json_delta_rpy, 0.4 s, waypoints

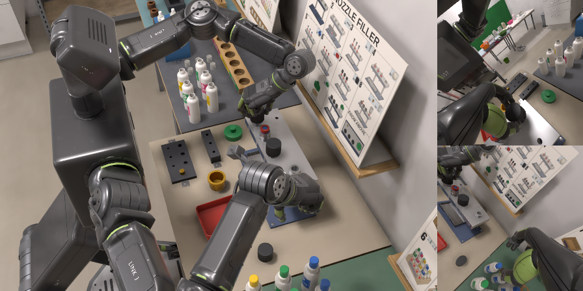R 392 -297 315, -1 0 -100, 94 34 -1, 45, tips 15 17 124, 24 77 125, 7 77 125, -10 40 66, -21 39 60. L 448 107 220, 3 10 -99, 96 -27 0, 34, tips 16 -20 125, 24 -70 125, 6 -68 125, -10 -43 56, -22 -42 51. Base. Camera 126 -814 1151, 15 66 -74, 96 -27 -5

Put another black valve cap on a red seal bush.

{"right": {"position": {"x": 0.0, "y": 0.7, "z": 0.5}, "rotation": {"roll": -0.1, "pitch": 0.0, "yaw": -0.1}, "grip": 0.48, "thumb": {"thumb_x": 0.2, "thumb_y": 0.0, "thumb_z": 0.0}, "index": {"index_x": 0.0, "index_y": 0.1, "index_z": 0.0}, "middle": {"middle_x": 0.1, "middle_y": 0.4, "middle_z": 0.0}, "ring": {"ring_x": 0.0, "ring_y": 0.1, "ring_z": -0.1}, "little": {"little_x": 0.2, "little_y": 0.0, "little_z": 0.0}}, "left": {"position": {"x": 1.6, "y": 1.3, "z": 0.8}, "rotation": {"roll": -5.7, "pitch": 1.8, "yaw": 5.2}, "grip": 0.49, "thumb": {"thumb_x": -1.0, "thumb_y": 5.3, "thumb_z": 0.1}, "index": {"index_x": -0.2, "index_y": -7.1, "index_z": 0.0}, "middle": {"middle_x": 0.0, "middle_y": -9.1, "middle_z": 0.1}, "ring": {"ring_x": 0.0, "ring_y": 1.5, "ring_z": 2.5}, "little": {"little_x": 0.5, "little_y": 2.0, "little_z": 2.5}}, "base": {"forward": 0.3, "left": 0.6, "turn_left": 0.0}}
